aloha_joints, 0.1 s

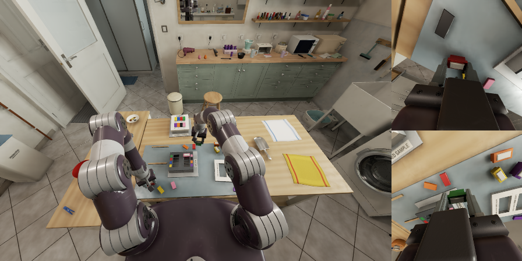R joints -17 57 14 65 0 43 28, 552 -42 120, 1 1 -100, -20 -98 -1, 44. L joints 17 40 34 117 1 -11 8, 299 264 47, 0 0 -100, 44 -90 0, 44. Torso joints 786. Base. Camera 21 -2 858, 65 -2 -76, -3 -100 0
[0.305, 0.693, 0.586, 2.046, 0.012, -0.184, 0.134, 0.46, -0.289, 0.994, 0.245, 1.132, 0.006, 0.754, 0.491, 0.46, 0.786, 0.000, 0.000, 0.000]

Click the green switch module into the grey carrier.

[0.305, 0.692, 0.586, 2.045, 0.010, -0.183, 0.136, 0.35, -0.423, 0.962, 0.251, 1.156, 0.010, 0.767, 0.517, 0.35, 0.786, 0.000, 0.000, 0.000]
